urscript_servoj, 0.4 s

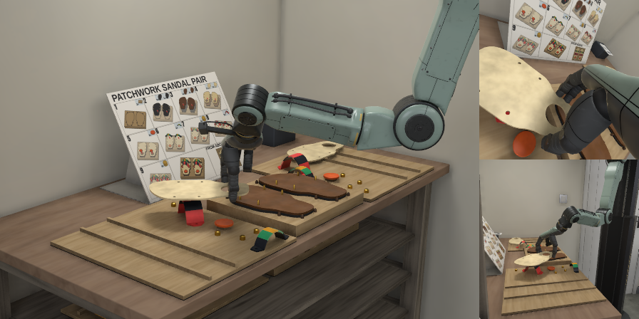R joints 5 8 92 -37 -89 76, 563 -164 95, 5 -3 -100, 12 -99 3, 77, tips 19 9 149, 31 106 150, 8 104 150, -13 51 67. Torso joints 818. Base. Camera 491 1506 673, 3 -96 -29, -100 -3 1
servoj([0.0877, 0.1464, 1.6042, -0.6514, -1.5485, 1.3252])
rq_move(85)
set_thumb([0.019, 0.009, 0.149])
set_index([0.031, 0.106, 0.150])
set_middle([0.008, 0.104, 0.150])
set_ring([-0.013, 0.051, 0.067])
set_torso([0.818])
set_base([0.000, 0.000, 0.0000])

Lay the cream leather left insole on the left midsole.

servoj([0.1035, 0.0627, 1.7160, -0.6887, -1.7358, 1.5362])
rq_move(118)
set_thumb([0.022, 0.046, 0.143])
set_index([0.030, 0.087, 0.149])
set_middle([0.007, 0.084, 0.146])
set_base([0.000, 0.000, -0.0001])
